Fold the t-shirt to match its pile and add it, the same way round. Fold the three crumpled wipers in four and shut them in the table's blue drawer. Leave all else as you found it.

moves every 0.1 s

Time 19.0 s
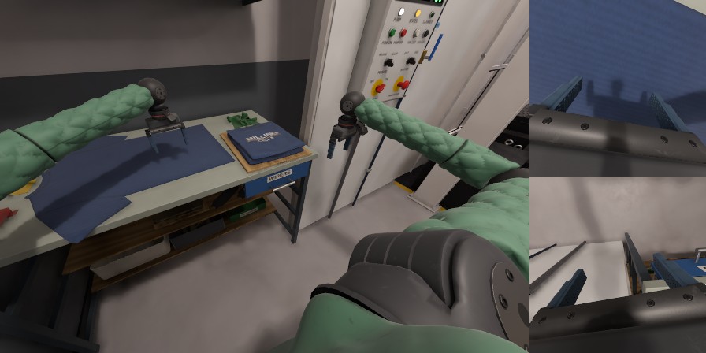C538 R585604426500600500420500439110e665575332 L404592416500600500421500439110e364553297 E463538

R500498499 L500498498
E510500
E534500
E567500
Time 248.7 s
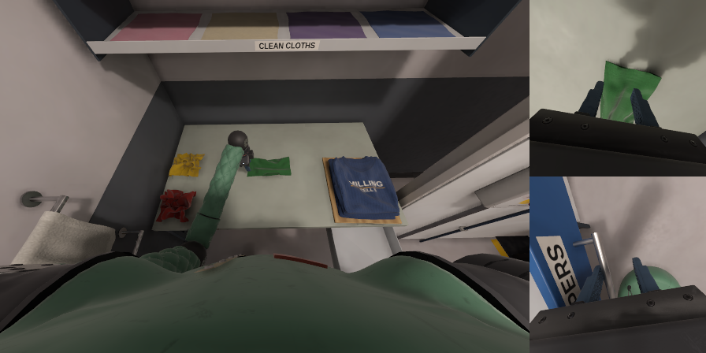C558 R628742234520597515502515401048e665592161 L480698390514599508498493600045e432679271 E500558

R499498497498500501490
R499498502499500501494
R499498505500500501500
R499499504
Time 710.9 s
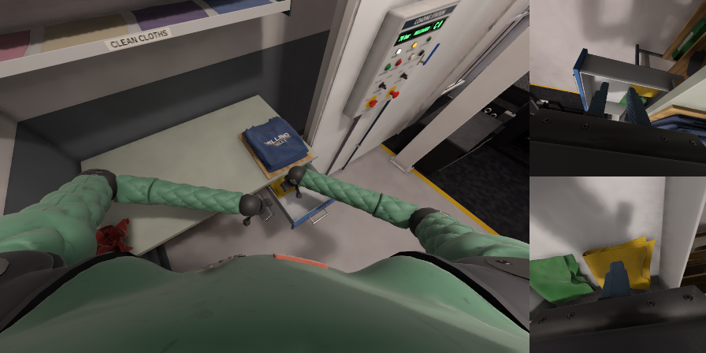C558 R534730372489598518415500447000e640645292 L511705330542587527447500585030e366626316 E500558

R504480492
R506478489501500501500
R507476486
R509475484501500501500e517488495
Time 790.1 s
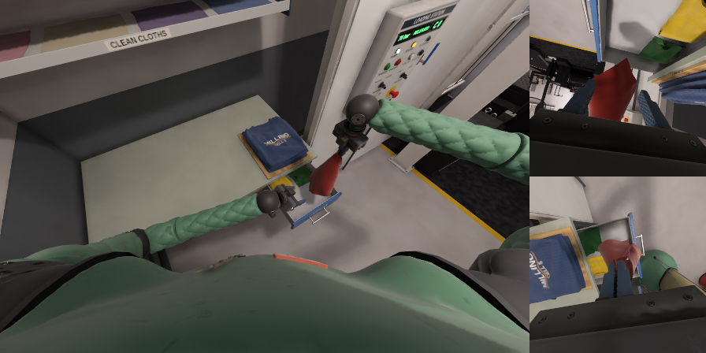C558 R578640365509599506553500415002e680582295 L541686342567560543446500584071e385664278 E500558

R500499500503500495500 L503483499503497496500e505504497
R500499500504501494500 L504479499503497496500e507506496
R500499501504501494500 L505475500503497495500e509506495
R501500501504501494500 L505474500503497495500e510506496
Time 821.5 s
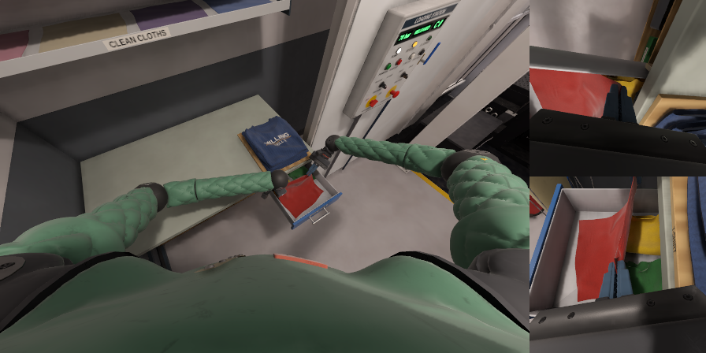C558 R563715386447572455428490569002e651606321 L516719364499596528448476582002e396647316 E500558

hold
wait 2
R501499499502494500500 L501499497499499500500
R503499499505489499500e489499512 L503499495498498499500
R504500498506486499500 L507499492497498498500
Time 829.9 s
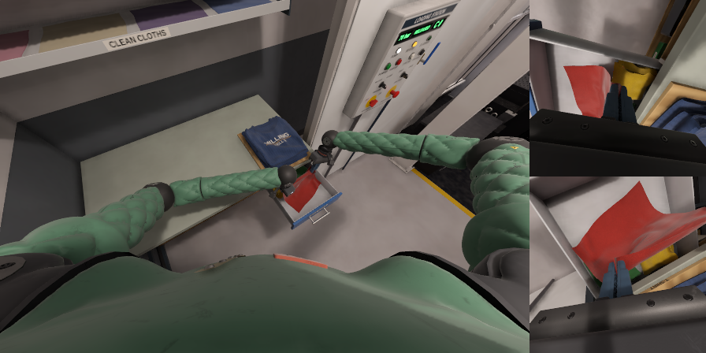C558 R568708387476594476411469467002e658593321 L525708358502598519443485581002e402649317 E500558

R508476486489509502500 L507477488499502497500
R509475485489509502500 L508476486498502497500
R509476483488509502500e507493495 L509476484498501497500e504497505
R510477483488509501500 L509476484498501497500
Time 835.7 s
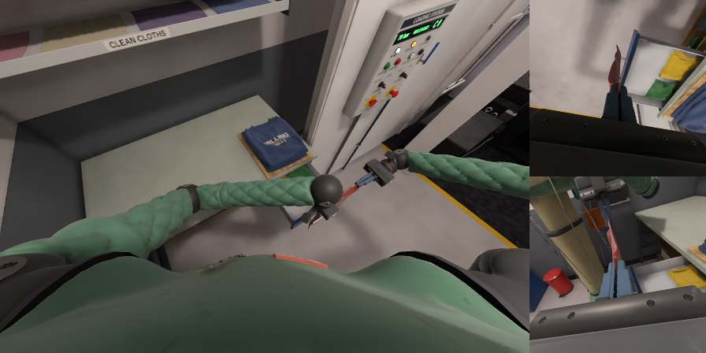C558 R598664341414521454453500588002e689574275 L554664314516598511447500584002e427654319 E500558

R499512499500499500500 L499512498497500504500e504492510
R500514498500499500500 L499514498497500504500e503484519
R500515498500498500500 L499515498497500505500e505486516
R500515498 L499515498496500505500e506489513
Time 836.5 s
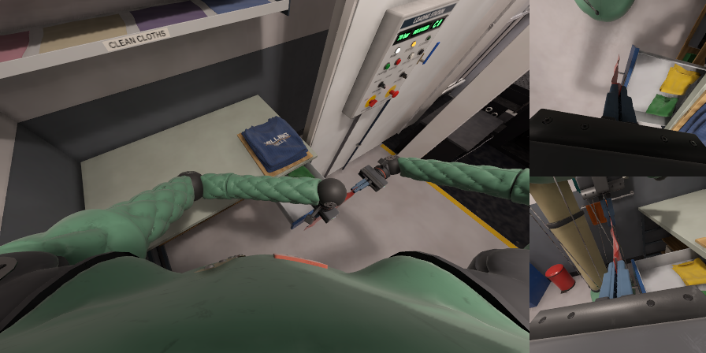C558 R598675341415521451450500587002e686580280 L554675313504600503446500584002e430646328 E500558

R499501499500499500500 L499502499
R499499499
hold
hold
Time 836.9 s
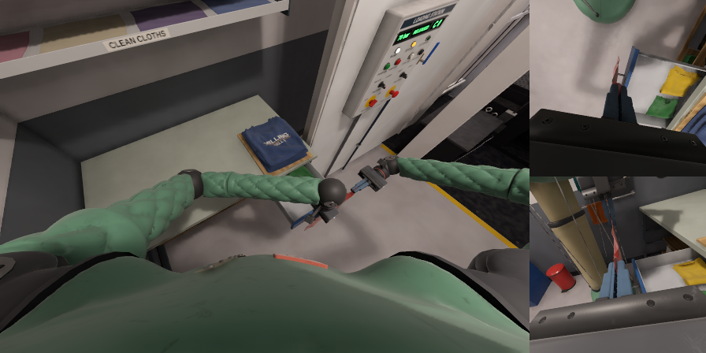C558 R599676341416521451449500586002e685581281 L554676313503600502446500584002e430645330 E500558

hold
hold
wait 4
R497500501 L497500501499500501500
R495502504 L496501504498500503500
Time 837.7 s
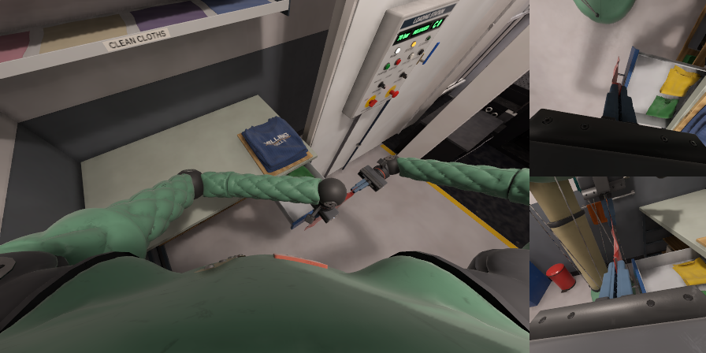C558 R598676341416521451450500586002e685581281 L554676313503600501446500584002e430645330 E500558

R493504508 L493504509498500504500e501487514
R492506512 L491507512498500504500e498478522
R490508515 L489508516497500504500e496481518
R488509516 L488509516497500504500e495490508
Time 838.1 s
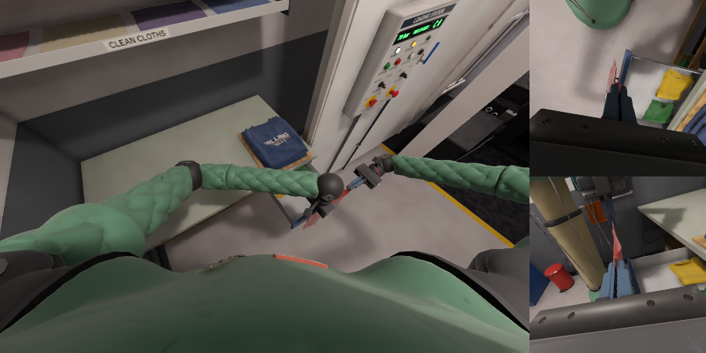C558 R595679346416521450449500586002e682584286 L551679318497600498446500584002e428639336 E500558

R488509516 L488509516498500503500
R488509515 L489508515499501503500
R490509513 L490508514
R490509513 L490508513
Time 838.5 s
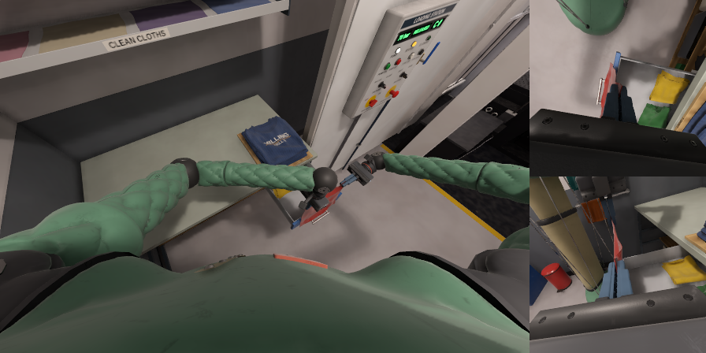C558 R591683352416521450449500586002e678589292 L547683324493600496447500585002e425637337 E500558

R490508514 L490509513
R489508514e485521513 L489509514
R490509514e485522511 L490509514
R490509513e485523509 L490509514
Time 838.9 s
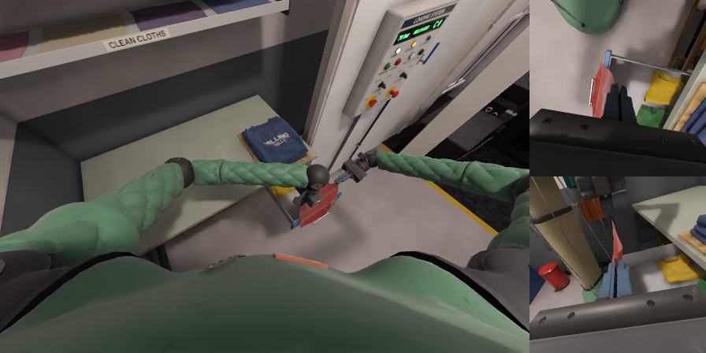C558 R587688359416521450449500586002e674595296 L543688331492600496447500585002e421636336 E500558

R490509513e485522508 L490510513
R491510512e484521510 L490510512
R490512512 L491512512
R491513513e480522514 L491514512
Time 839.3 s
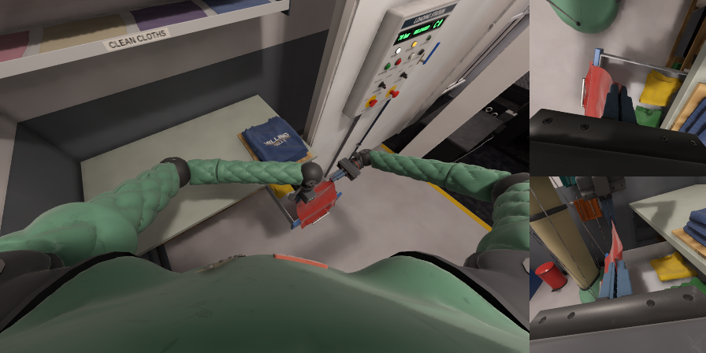C558 R584693365416521451450500586002e669603299 L539693337492600496447500585002e417636336 E500558

R490516512e479526511 L490516513
R490517512e478526512 L491517513
R491517511 L492516511
R493514510e479521511 L493514509
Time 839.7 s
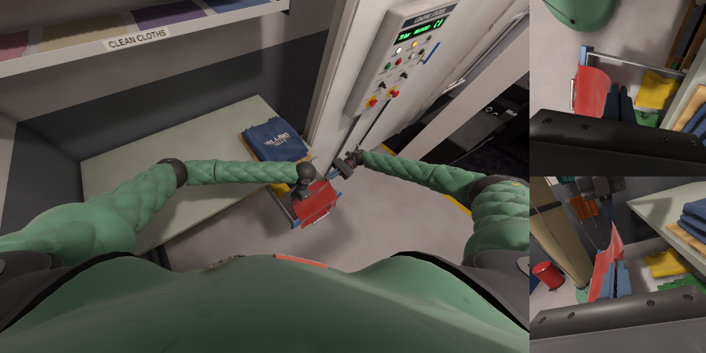C558 R581699369416521451449500586002e662611302 L536699342492600496447500585002e414636335 E500558

R494511507e481520507 L494511507
R496507504e485517505 L495508505
R497502502e489511505
hold
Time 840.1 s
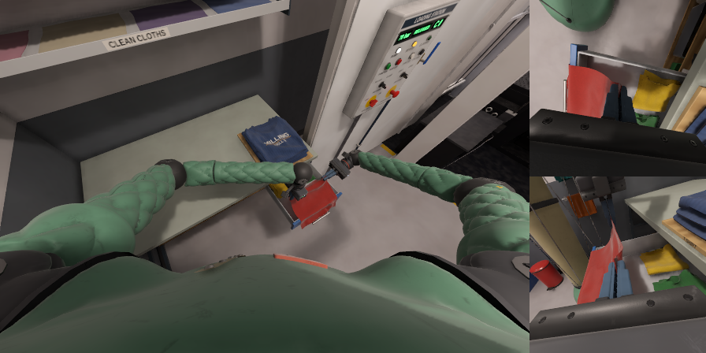C558 R579704373416521451449500586002e658616303 L534704344492600496447500585002e413636334 E500558

hold
hold
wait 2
R499500500 L498500500
R498502501 L498502502
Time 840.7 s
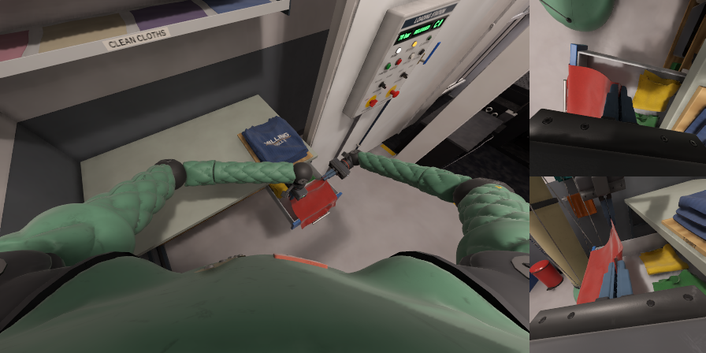C558 R579704373416521451450500586002e658616303 L534704344492600496447499585002e413636334 E500558

R496504503 L496505504
R495506505 L495507505
R494507506 L494508506
R494508507 L494508507
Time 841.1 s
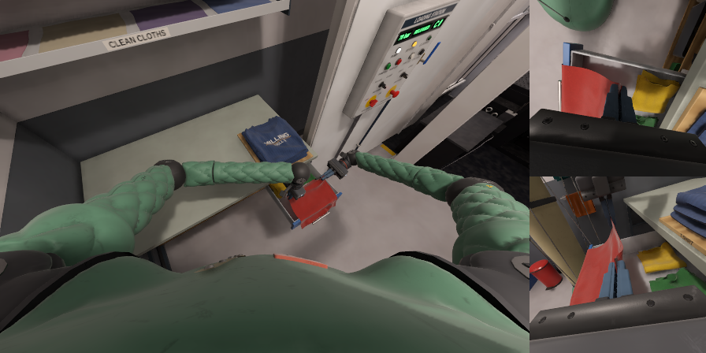C558 R578707375416521451449500586002e655619305 L533707346492600496447500585002e412637334 E500558

R493509508 L494509508
R493509508 L494509508
R493507508 L494507508
R494505507 L494505508
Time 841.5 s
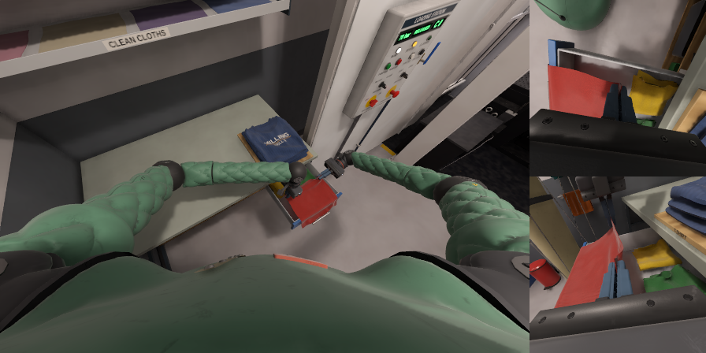C558 R575711379416521451450500586002e650622308 L530711350492600496447500585002e411637333 E500558

R495503506 L495503507
R495502506 L495502506
R495501506 L495502506
R494501506 L494502506
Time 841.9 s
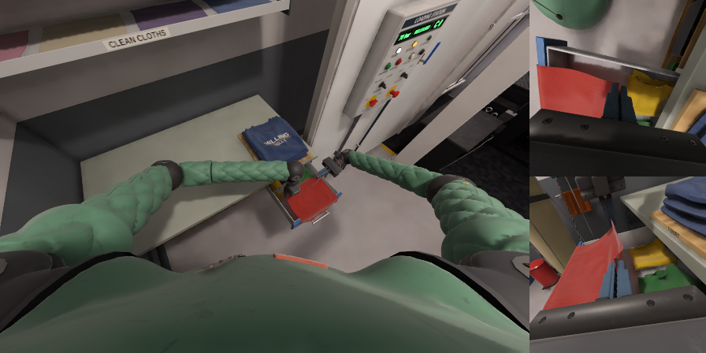C558 R573713382416521451449500586002e646624311 L529713354492600496447500585002e410636333 E500558

R495501506 L494501506
R495501506 L495500506
R495500505 L496500505
R495500504 L496501504
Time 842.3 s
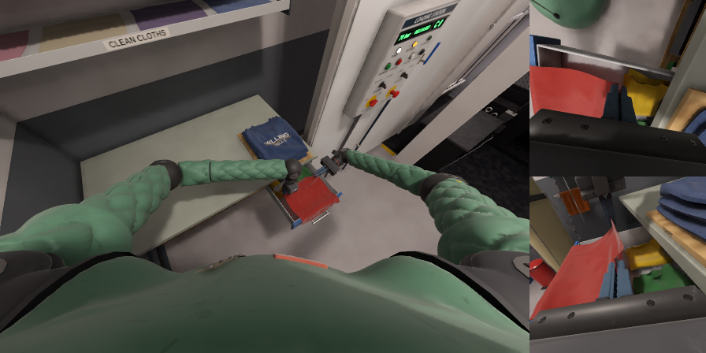C558 R572714384416521451450500586002e643625313 L527714356492600496447500585002e409636333 E500558

R497499503 L496500503
L497499502
R499498500
hold
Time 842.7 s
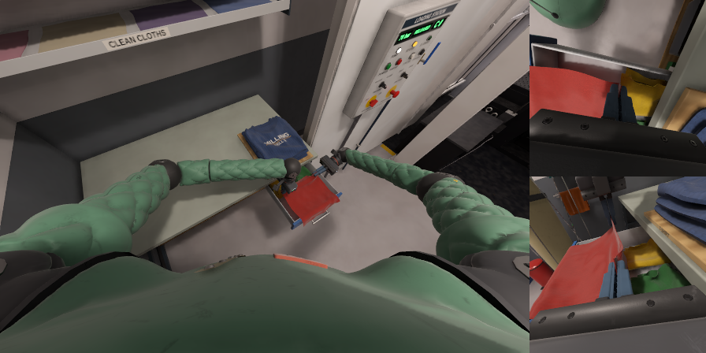C558 R571714386416521451450500586002e642625314 L526714358492600496447500585002e409636333 E500558

hold
L499499499
hold
hold
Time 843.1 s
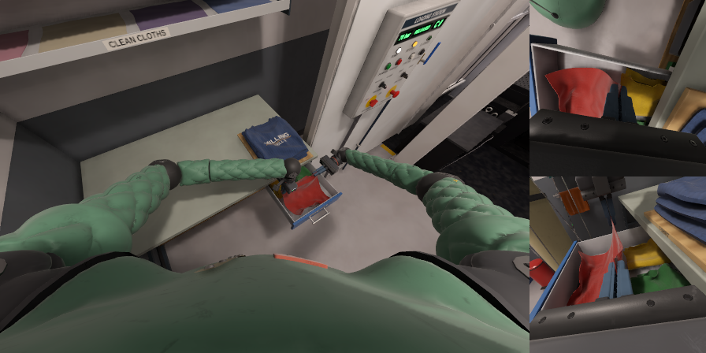C558 R571714386416521451450500586002e642626314 L526714358492600496447499585002e409636333 E500558

hold
hold
hold
hold
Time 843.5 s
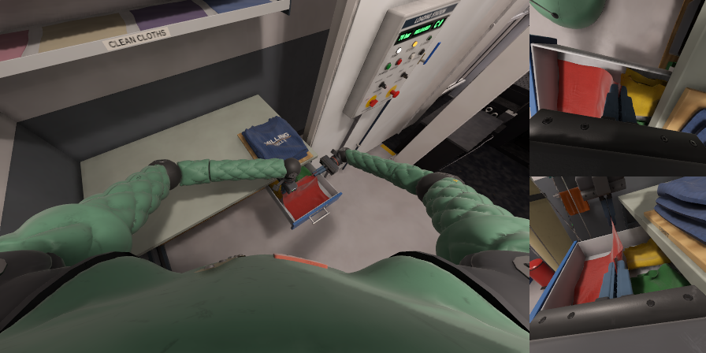C558 R571714386416521451450500586002e642626314 L526714358492600496447499585002e409636333 E500558

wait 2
R499498499
R499497499e491501508 L498498501
R499496499e491500508 L497498502
R499495500 L497497503
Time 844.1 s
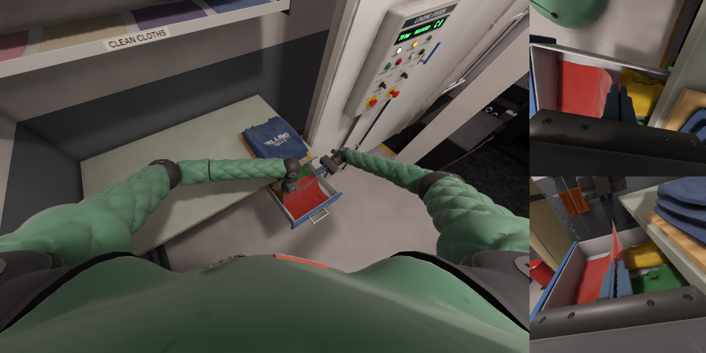C558 R571714386416521451450500586002e642625314 L526714358492600496447499585002e409635333 E500558

R498496499 L497497503
R498496499 L496497503
R499495499 L496497503
L497497503
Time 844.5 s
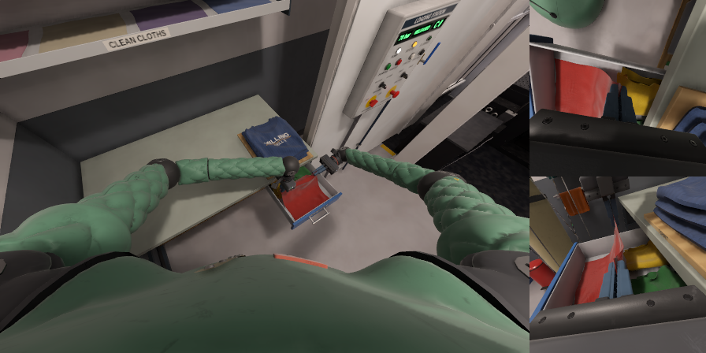C558 R570713386416521451449500586002e642624314 L524714360492600496447499585002e408635333 E500558

R499496499 L498497502
R499497499 L498498501
hold
hold
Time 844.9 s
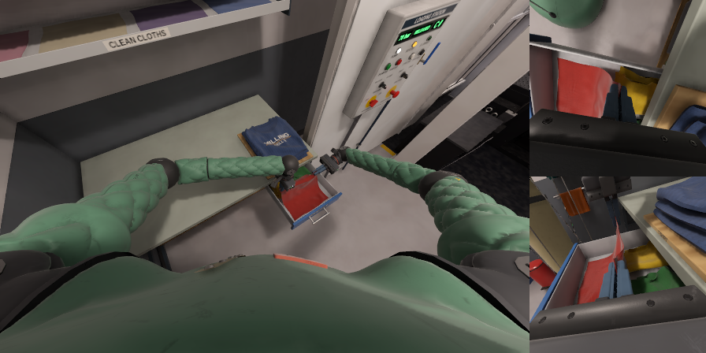C558 R570712386416521451449500586002e643624314 L524713361492600496447499585002e407634334 E500558

hold
R500499498503498499500 L500499498
R501500496506496497500 L500500498
R503502494507495496500 L500502497501500501500e507499503
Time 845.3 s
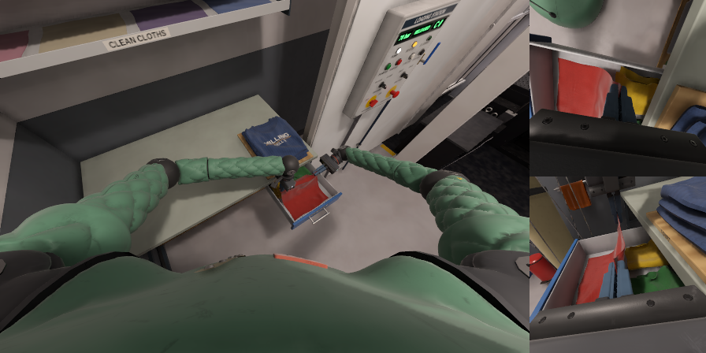C558 R571713385418526449446497584002e643623314 L524714361492600496447499585002e408635334 E500558

R503503492507495496500 L500504497
R503504492507494497500 L501504497502500501500
R503504494507494497500 L501504497
R502504495508492496500 L501504497502500501500
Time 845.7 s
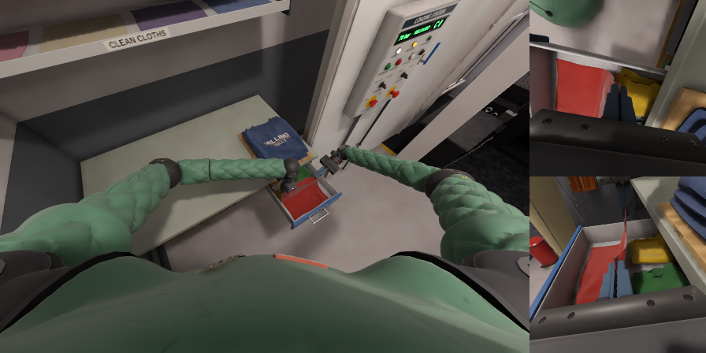C558 R572716383424534445439491579002e645621314 L525716360491600498447497585002e409635334 E500558

R501504496510489496500 L500504498502500501500
R501504497511488496500 L500504498502500501500
R501505497511488496500 L500505498502500501500
R501505497511488495500e492494514 L500504498502500501500
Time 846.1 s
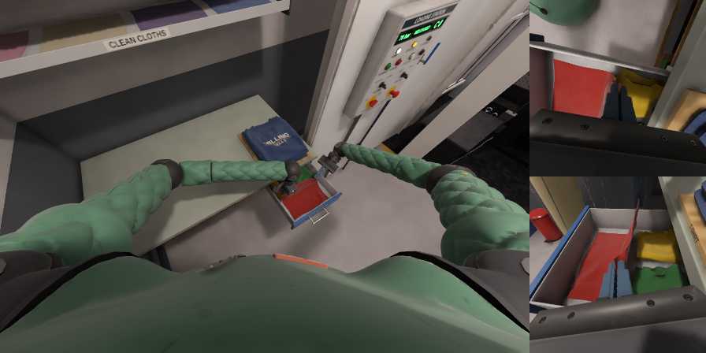C558 R573718382435547440427484566002e645619316 L525719359489599501447493584002e410636333 E500558

R501505497511488495500 L500504498502500501500
R501504498511487495500 L500504499502500501500
R501504498511487496500 L500504499503500502500
R500504498510487497500 L500504499503500502500
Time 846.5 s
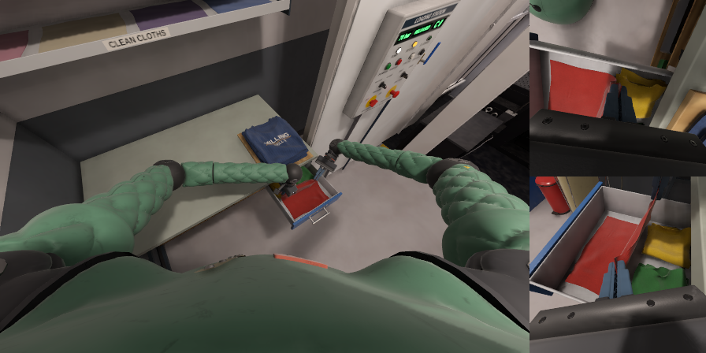C558 R574721381450560438415479548002e645615319 L526721359487599504447489584002e412636333 E500558

R501505498510486498500 L501504498503500501500
R500504499510485499500 L500503498503500501500
R500504499510484499500 L500503498503500501500
R500504498509485499500 L500503498503500501500
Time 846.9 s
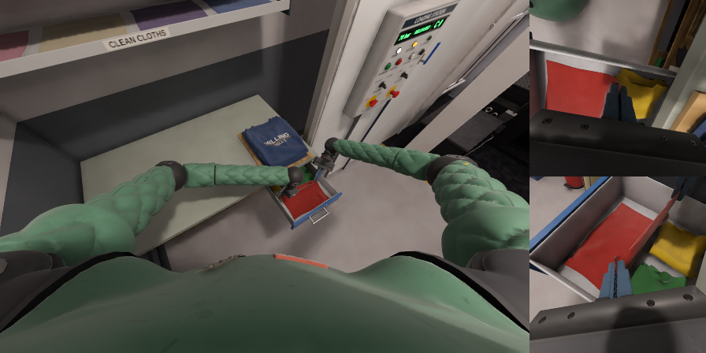C558 R574723381464569438407475526002e644613322 L526723359485599508447485584002e413637333 E500558

R500504498509485499500e490497511 L501504498503500501500
R500504499509485499500 L501503498502500501500
R500503500510485499500 L501503498502500502500
R500504498510485499500 L500503498503500502500
